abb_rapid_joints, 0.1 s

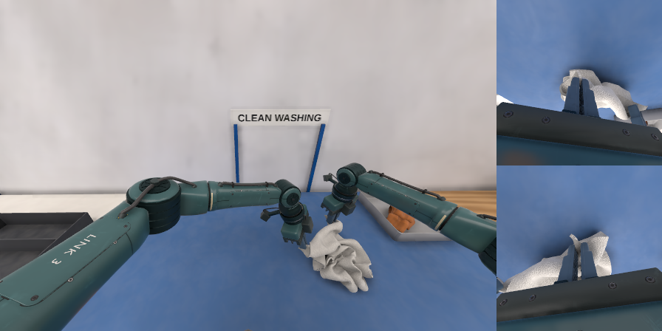R joints 69 46 -74 78 73 -84 5, 549 -307 894, 7 0 -100, 42 -91 3, 7. L joints 83 -7 -101 64 99 -59 129, 451 -173 896, -6 -36 -93, 88 -46 12, 3. Torso joints 421. Base. Head 0 30. Camera 120 0 1374, 87 0 -50, 0 -100 0
T_ROB_R: MoveAbsJ [68.7,46.4,-73.5,78.2,73.5,-84.2,5.1], vmax, fine, tool0;
T_ROB_R: g_MoveTo 6.9;
T_ROB_L: MoveAbsJ [82.9,-6.7,-101.0,64.4,99.0,-59.2,128.7], vmax, fine, tool0;
T_ROB_L: g_MoveTo 2.9;
Set_torso [420.9];
Set_base [0.0,0.0,0.0];
Set_head [0.0,30.1];

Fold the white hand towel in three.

T_ROB_R: MoveAbsJ [72.4,49.5,-71.7,85.4,74.9,-88.4,6.1], vmax, fine, tool0;
T_ROB_R: g_MoveTo 7.8;
T_ROB_L: MoveAbsJ [90.3,-3.7,-100.1,72.0,99.3,-63.1,127.5], vmax, fine, tool0;
T_ROB_L: g_MoveTo 0.0;
Set_torso [420.0];
Set_base [0.1,0.0,0.0];
Set_head [-0.1,30.3];
